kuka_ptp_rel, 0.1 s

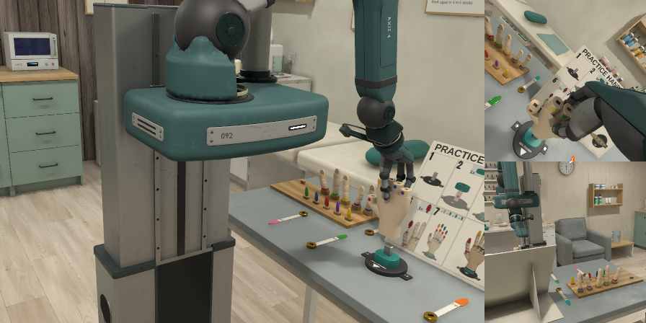R joints -89 51 118 -26 -2, 56 505 186, 2 0 -100, 0 100 0, 24, tips 15 26 124, 21 65 126, 4 66 126. Torso joints 870. Base. Camera 717 -392 587, -78 55 -31, 56 83 5

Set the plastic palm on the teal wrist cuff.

PTP_REL {A1 0.15, A2 1.05, A3 -0.59, A4 -0.46, A5 -0.12}
GRIP(9.6)
SET_index({index_x 0.4, index_y 1.7, index_z 0.8})
